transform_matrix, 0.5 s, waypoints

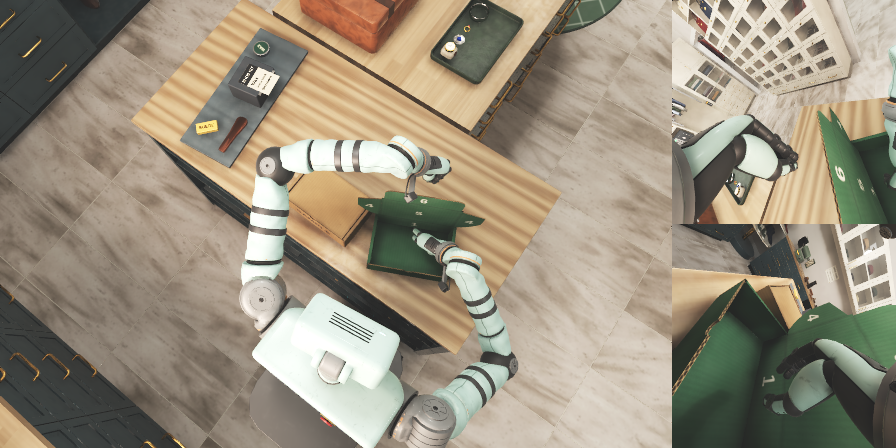R 460 6 106, 32 12 -94, -2 99 12, 32, tips 13 17 104, 18 60 105, 4 63 105. L 539 71 327, 0 -1 -100, -82 58 -1, 0, tips 12 -33 104, 18 -40 105, 4 -41 104. Base. Camera 76 -33 1444, 20 20 -96, 60 -80 -4
right matrix: -0.946 -0.020 0.324 0.460 0.020 0.993 0.119 0.006 -0.325 0.119 -0.938 0.106; gripper: 0.032; thumb: 0.013 0.017 0.104; index: 0.018 0.060 0.105; middle: 0.004 0.063 0.105
left matrix: -0.576 -0.817 0.004 0.539 -0.817 0.576 -0.008 0.071 0.004 -0.008 -1.000 0.327; gripper: 0.000; thumb: 0.012 -0.033 0.104; index: 0.018 -0.040 0.105; middle: 0.004 -0.041 0.104
base: 0.000 0.000 0.000

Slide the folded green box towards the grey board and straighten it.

right matrix: -0.921 -0.321 0.221 0.483 -0.246 0.919 0.308 -0.060 -0.302 0.229 -0.925 0.114; gripper: 0.034; thumb: 0.013 0.016 0.105; index: 0.018 0.062 0.105; middle: 0.004 0.062 0.105
left matrix: -0.576 -0.818 0.004 0.539 -0.818 0.576 -0.008 0.070 0.004 -0.007 -1.000 0.327; gripper: 0.001; thumb: 0.013 -0.037 0.103; index: 0.019 -0.041 0.105; middle: 0.004 -0.040 0.104
